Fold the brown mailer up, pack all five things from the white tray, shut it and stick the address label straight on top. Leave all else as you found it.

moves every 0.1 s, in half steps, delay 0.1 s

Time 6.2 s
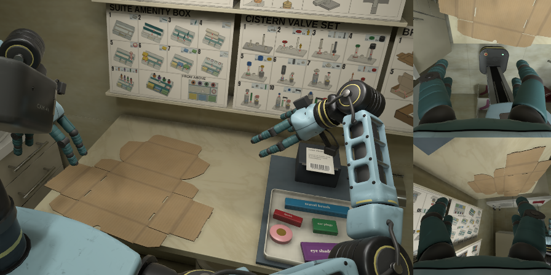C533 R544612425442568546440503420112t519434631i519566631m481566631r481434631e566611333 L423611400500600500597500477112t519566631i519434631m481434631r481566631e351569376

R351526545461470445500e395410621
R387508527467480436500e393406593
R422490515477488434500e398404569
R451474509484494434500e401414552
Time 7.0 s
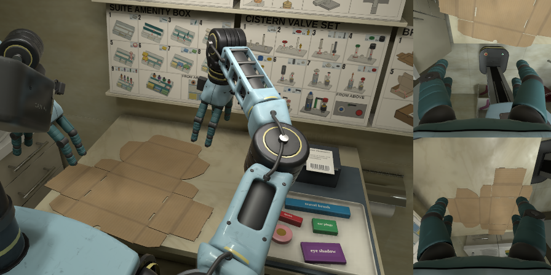C533 R510615436492599506461503408112t519434631i519566631m481566631r481434631e534584362 L422611400500600500597500477112t519566631i519434631m481434631r481566631e351569376

hold
R502494497
hold
hold
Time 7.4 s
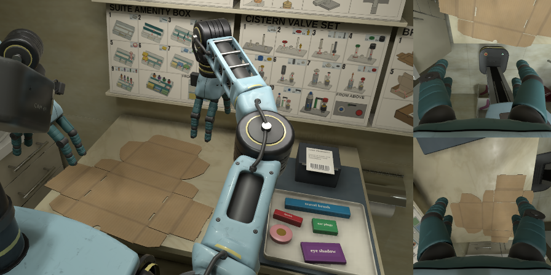C533 R510612437503600506460507409112t519434631i519566631m481566631r481434631e530580363 L422611400500600500597500477112t519566631i519434631m481434631r481566631e351569376

hold
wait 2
R502500494
hold
hold
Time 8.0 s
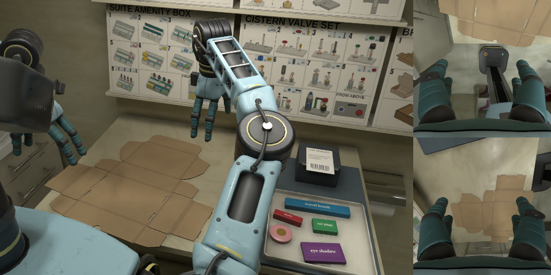C533 R510611437503600507460507409112t519434631i519566631m481566631r481434631e530580363 L422611400500600500597500477112t519566631i519434631m481434631r481566631e351569376

hold
R499520494t500504500i500495500m500496500r500504500 L498520530504482498500t500495500i500505500m500505500r500495500
R499542494t500512500i500488500m500488500r500512500 L494542562505466496500t500488500i500512500m500512500r500488500
R500560497t500512500 L493558589509454494500t500488500i500512500m500512500r500488500
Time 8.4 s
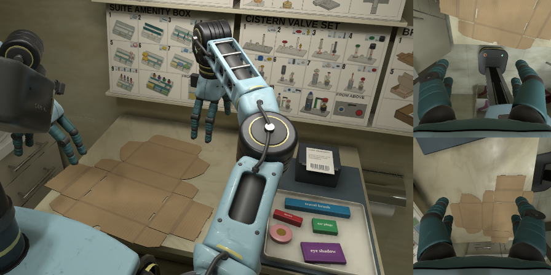C533 R510613436503600507460507409110t519437631i519563631m481564631r481436631e531581363 L422613403500600501598500482110t519563631i519437631m481437631r481563631e351570376

R501564498t500511500i500489500m500489500r500511500 L492562596509450494500t500489500i500511500m500511500r500489500
R501564498t500511500i500489500m500489500r500511500 L492562596512448494500t500489500i500511500m500511500r500489500
R501562496t500511500i500489500m500489500r500511500 L491562595510448493500t500489500i500511500m500511500r500489500e511516518
R501564496t500511500i500489500m500489500r500511500 L491562595511448491500t500489500i500511500m500511500r500489500
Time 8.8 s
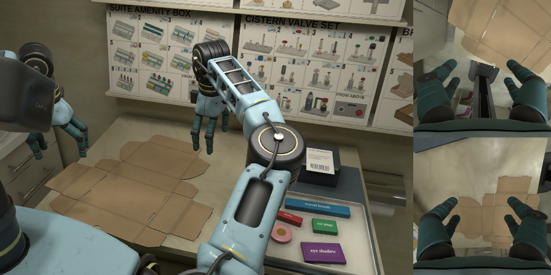C533 R510624436503600507460507409080t519453631i519549632m481549632r481451632e535586362 L421624419503600505599497512080t519547631i519451631m481451631r481549631e352574379

R501564496t500511500i500489500m500490500r500510500 L491562595511450491500t500489500i500511500m500511500r500489500
R501564496t500504500i500490500m500490500r500510500 L491562595511450491500t500496500i500510500m500510500r500490500
R501562496t500505500i500496500m500496500r500504500 L491562595510450490500t500495500i500504500m500504500r500496500
R500562497i500496500m500496500r500504500 L492562596509448487500t500499500
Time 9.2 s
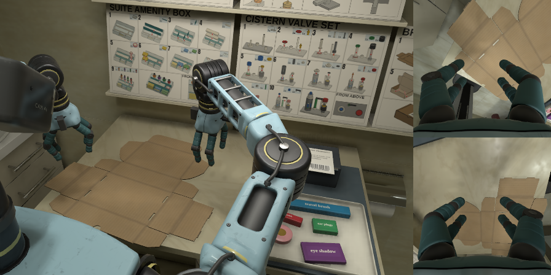C533 R510636436503600507460507409058t519463631i519537632m481537632r481463632e538591362 L419635436505599511591491541058t519537631i519463632m481463632r481537631e355577383

R500564497t500507499i500491499m500491499r500509499 L491562595509448487500t500492499i500509499m500509499r500491499
R500564497t500501500i500498500m500497500r500503500 L491564595509448487500t500499500i500501500m500501500r500499500
R501564496t500499500 L489562596509450487500t500493499i500511498m500511498r500489498
R501562496m500502500r500498500 L492562596509450487500t500502500i500498500m500498500r500502500e546532531
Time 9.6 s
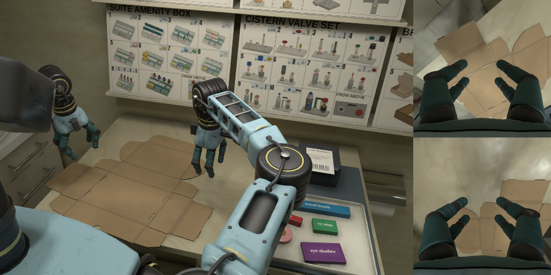C533 R510647436503600506460507409048t519467631i519532631m481532631r481468631e539596362 L418646453508598517573483566049t519532631i519467631m481467631r481533631e360582388

R502562497 L492562596509450484500e551536532
R501562498 L492562596509450484500
R500560497 L491558590509452484500r500502500
R500542497 L494540562507466490500
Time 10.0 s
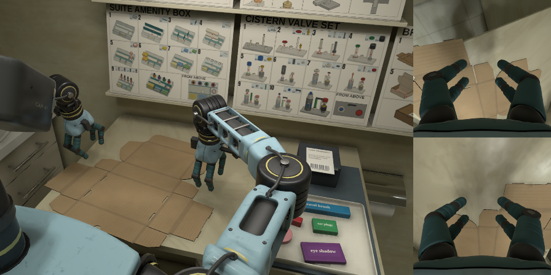C533 R510658436503600506460507409052t519466631i519534632m481534631r481466631e540600362 L416657470511597522549475584051t519534631i519466631m481466631r481534631e368588393

hold
L500504507504494498500
hold
L500498497
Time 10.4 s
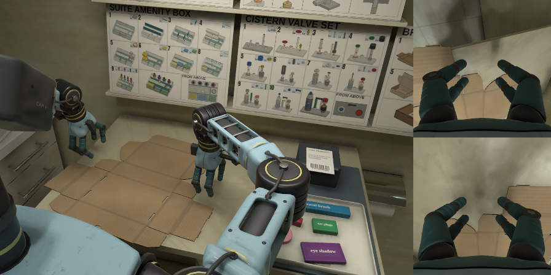C533 R510662436503600507460507409052t519466631i519534632m481534631r481466631e540603362 L416661477511596526538472588052t519534631i519466631m481466631r481534631e373593396

R500504497 L498502499
R501522498 L501520498
R500540497 L502538497
R495542494 L504540488
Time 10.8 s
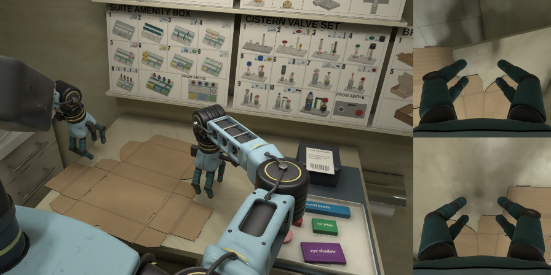C533 R510664436503600506460507409052t519466631i519534632m481534631r481466631e540603362 L416663477512596526538472588052t519534631i519466631m481466631r481534631e373593396

R490530490500498500500 L504530478
R497514488500494500500 L504514461500494500500
R508506489500488500500i500501500 L503504445500488500500
R519506491501484498500 L504504434500482500500
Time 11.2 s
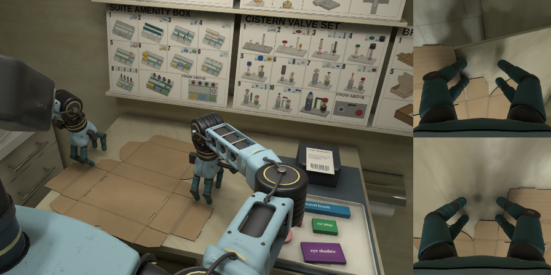C533 R509669435502600506462507408050t519466631i519532631m481533631r481466631e540606362 L416667473511596527537471589050t519534631i519467631m481468631r481534631e371594396

R525506493501482498500i500503500m500502500 L503502431500482500500
R527506493501482498500i500503500 L506504430498482499500m500494501
R527506493500484500500 L507504436498484499500i500497500m500493501e471492486
R523504492502484501500m500502500 L508504441497484500500i500497500m500492501e477496488
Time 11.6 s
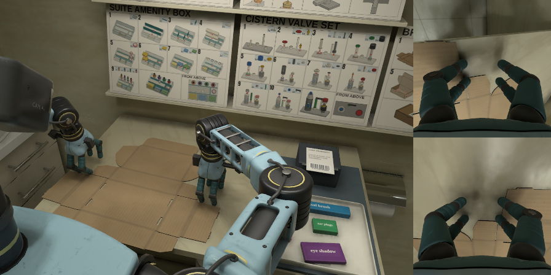C533 R512669434502600506471506404052t519466631i519534631m481533631r481466631e542606361 L417667462509596528527471592050t519534631i519468631m481471630r481534631e364590392

R519502494503486500500t500505500i500496501m500496501r500505500 L508500449499486502500t500499500i500500501m500498501r500499500e480500490
R512482501503496500500 L509480457i500499500m500495501e485488489
R503464507501512498500t500505500i500495500m500495500r500505500 L515460462500496500500m500494501
R485462511500534500500t500505500i500495500m500495500r500505500 L529460447503500500500r500499500
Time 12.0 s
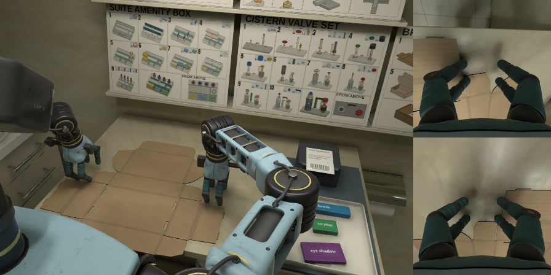C533 R515668434501600507476507403046t519470631i519532631m481531631r481470631e544606359 L418666453506596528520471594050t519533631i519467631m481468631r481533631e360589390

R468476506499554502500i500495500m500495500r500504500 L542476422506500499500i500501500m500499500
R456490505499566504500t500504499i500495499m500494499r500506499 L552494402507500497500i500501500m500502500
R452498505499570504500t500510497i500485496m500485496r500515496 L558500394507500497500
R452502505498570503500t500501500i500498500m500499500r500501500 L559502392507502497500
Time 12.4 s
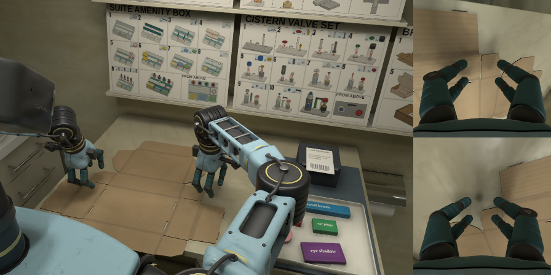C533 R510664435502600505447506415035t519475631i519526631m481524631r481475631e540604362 L425662440507595532520467592049t519533631i519467631m481466631r481533631e358585388

R452502505498570503500t500498501i500502501m500503501r500497501 L559502392506502499500e524482508
R452502505499572502500 L559502392506502499500e536480511
R450502504500572503500 L558502394506500499500e544482515
R450504504500572503500t500499500m500502500 L559502392505500496500e553486516
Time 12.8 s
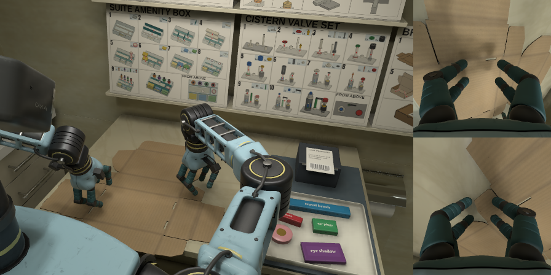C533 R501665437502600503416503445033t519475631i519525631m481524631r481476631e534604365 L436662422507593536520463591049t519533631i519468631m481467631r481533631e361582389

R450502504499570504500 L558502394505502496500
R451502506498570503500 L558502394507502497500
R452502505498572503500 L558504394506502499500
R452502505498572503500 L558504394506502499500
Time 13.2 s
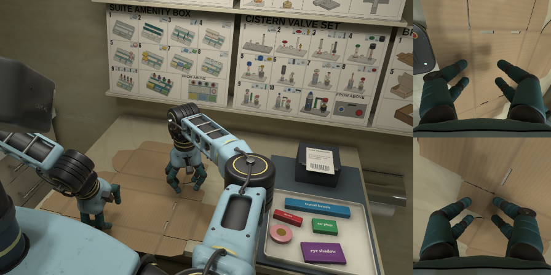C533 R493665438501600501401501485034t519475631i519525631m481525631r481475631e527605368 L446663404509591540520459589049t519533631i519468631m481467631r481533631e371579392

R453502503500568503500 L556502400504502498500e598494512
R467500501500546503500 L538502427
R484500498502524501500 L520500462501500498500
hold
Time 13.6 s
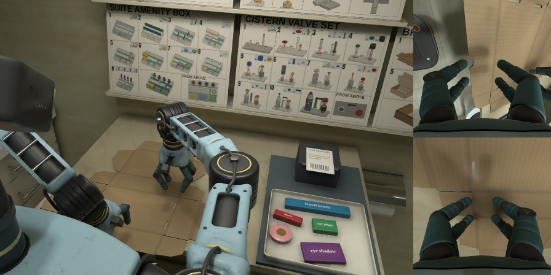C533 R486666439500600500402500521034t519475631i519525631m481525631r481475631e519606370 L454663389510590543520456588049t519533631i519468631m481467631r481533631e387578394

hold
hold
R496508502 L494520501
R492518504 L490540503
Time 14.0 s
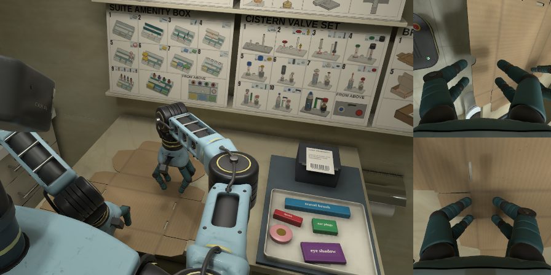C533 R485666439500600500403500523034t519475631i519525631m481525631r481475631e519606370 L454663388510590543520456588049t519533631i519468631m481467631r481533631e388578394

R488526506 L489552509
R486526505 L491546516
R492518501 L497530525
L504508532
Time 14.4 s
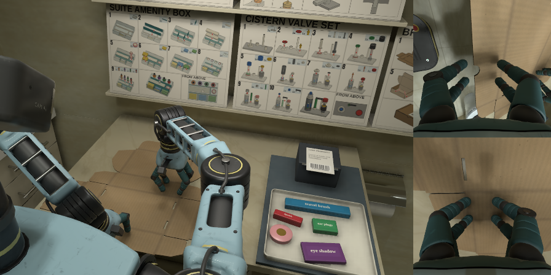C533 R484669440500600500403500523034t519473631i519524631m481524631r481474631e516607370 L453671390510590543520456588049t519533631i519468631m481467631r481533631e389582396

L505472531
Rt500502500m500502501 L504438525e475462484
Ri500503501 L503412520
Rt500503500m500503501r500502499 L504402522
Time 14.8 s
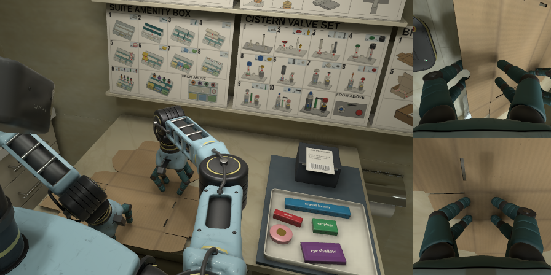C533 R483669440500600500403500523034t519473631i519524630m481524630r481473631e515607371 L454666395510590543520456588050t519533631i519467631m481467632r481533631e386581395

Rr500503499 L507398527m500501499
Ri500504502 L508400533m500502499
Rt500503500m500504502 L510404544i500502500
Rt500504500i500504502 L511410553
